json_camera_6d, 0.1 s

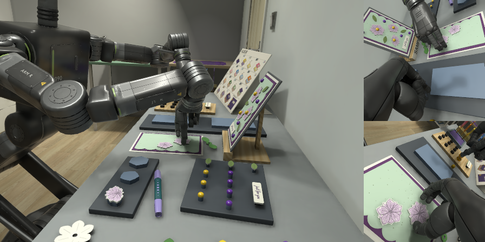R 1 49 806, -3 95 32, -14 -32 94, 46, tips 15 18 124, 23 80 125, 7 80 125, -10 40 63, -21 40 57. L 12 -85 970, -2 95 32, -42 -30 86, 0, tips 21 -44 80, 17 -48 124, 7 -44 74, -10 -40 66, -22 -39 60. Base. Camera 325, 3 -95 -32
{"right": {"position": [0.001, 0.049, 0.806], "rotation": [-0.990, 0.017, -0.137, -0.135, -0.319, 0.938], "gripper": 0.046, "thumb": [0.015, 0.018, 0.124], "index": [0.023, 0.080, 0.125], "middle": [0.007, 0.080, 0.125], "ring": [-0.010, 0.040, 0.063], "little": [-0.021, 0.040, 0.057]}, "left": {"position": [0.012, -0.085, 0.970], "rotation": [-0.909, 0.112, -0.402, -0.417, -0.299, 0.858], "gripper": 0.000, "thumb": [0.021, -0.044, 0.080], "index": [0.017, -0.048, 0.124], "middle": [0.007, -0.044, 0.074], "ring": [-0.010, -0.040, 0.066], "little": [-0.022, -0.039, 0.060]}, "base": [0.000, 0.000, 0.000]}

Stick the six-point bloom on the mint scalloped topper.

{"right": {"position": [0.001, 0.050, 0.806], "rotation": [-0.990, 0.017, -0.137, -0.135, -0.319, 0.938], "gripper": 0.055, "thumb": [0.015, 0.012, 0.124], "index": [0.023, 0.082, 0.125], "middle": [0.007, 0.082, 0.125], "ring": [-0.010, 0.040, 0.065], "little": [-0.021, 0.040, 0.059]}, "left": {"position": [0.012, -0.085, 0.969], "rotation": [-0.909, 0.112, -0.402, -0.416, -0.299, 0.859], "gripper": 0.000, "thumb": [0.021, -0.045, 0.081], "index": [0.017, -0.047, 0.124], "middle": [0.007, -0.044, 0.074], "ring": [-0.010, -0.039, 0.067], "little": [-0.022, -0.038, 0.060]}, "base": [0.000, 0.000, 0.000]}
